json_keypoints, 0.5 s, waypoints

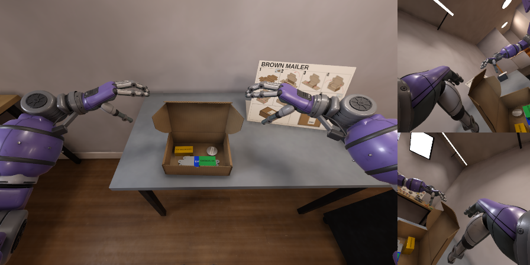R 499 -192 1077, 32 67 -67, 29 60 74, 96, tips 18 -9 124, 21 106 124, 4 107 125, -13 109 121. L 507 202 1076, 29 -68 -67, -26 62 -74, 96, tips 15 12 123, 21 -105 124, 4 -107 125, -13 -107 122. Base. Head 0 49. Camera 137 0 1371, 66 0 -75, 0 -100 0
{"right": {"points": [460.9, -272.2, 1157.2, 482.2, -226.6, 1033.8, 515.7, -156.6, 1120.0], "thumb": [18.1, -9.4, 124.0], "index": [21.2, 105.8, 124.2], "middle": [4.5, 107.2, 125.4], "ring": [-12.8, 108.7, 121.4]}, "left": {"points": [472.3, 283.9, 1156.9, 491.8, 237.7, 1033.4, 522.1, 166.0, 1119.4], "thumb": [15.1, 12.3, 122.7], "index": [21.2, -105.4, 124.3], "middle": [4.2, -106.5, 125.2], "ring": [-12.7, -107.0, 121.5]}, "base": [0.0, 0.0, 0.000], "head": [0.000, 0.851]}

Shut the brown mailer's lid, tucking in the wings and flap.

{"right": {"points": [480.6, -251.1, 1168.7, 499.7, -205.4, 1048.1, 521.4, -136.9, 1120.8], "thumb": [15.3, -0.6, 124.2], "index": [21.2, 94.0, 125.5], "middle": [4.2, 94.2, 125.4], "ring": [-12.7, 94.1, 121.6]}, "left": {"points": [491.8, 262.2, 1167.8, 509.0, 214.7, 1047.7, 527.6, 146.3, 1120.2], "thumb": [15.1, 1.3, 124.7], "index": [21.2, -92.9, 125.5], "middle": [4.2, -93.7, 125.1], "ring": [-12.6, -94.3, 121.6]}, "base": [0.1, 0.0, 0.000]}
